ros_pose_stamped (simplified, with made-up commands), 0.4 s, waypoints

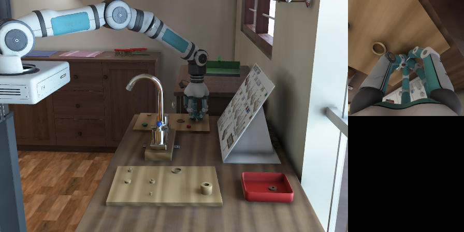R 632 427 832, -1 -1 -100, 99 -17 0, 13, tips 0 -10 146, 22 -7 146, 6 8 146, -14 19 146, -23 -7 146. Base. Camera 678 -1242 1352, -8 95 -30, 100 8 0
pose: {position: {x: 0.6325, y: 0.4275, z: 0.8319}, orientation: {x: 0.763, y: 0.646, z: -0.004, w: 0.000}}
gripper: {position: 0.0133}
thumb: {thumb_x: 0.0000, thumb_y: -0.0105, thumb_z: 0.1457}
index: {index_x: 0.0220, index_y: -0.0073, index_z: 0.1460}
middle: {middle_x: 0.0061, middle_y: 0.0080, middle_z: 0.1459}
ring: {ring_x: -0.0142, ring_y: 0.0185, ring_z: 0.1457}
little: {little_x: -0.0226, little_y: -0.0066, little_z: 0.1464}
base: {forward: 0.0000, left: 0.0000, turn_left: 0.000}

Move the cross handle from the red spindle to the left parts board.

pose: {position: {x: 0.6328, y: 0.4269, z: 0.8284}, orientation: {x: 0.763, y: 0.646, z: 0.001, w: 0.001}}
gripper: {position: 0.0000}
thumb: {thumb_x: 0.0000, thumb_y: 0.0047, thumb_z: 0.1366}
index: {index_x: -0.0010, index_y: 0.0004, index_z: 0.1326}
middle: {middle_x: -0.0087, middle_y: -0.0099, middle_z: 0.1291}
ring: {ring_x: 0.0000, ring_y: 0.0017, ring_z: 0.1337}
little: {little_x: 0.0023, little_y: -0.0022, little_z: 0.1323}
base: {forward: 0.0002, left: 0.0000, turn_left: 0.000}
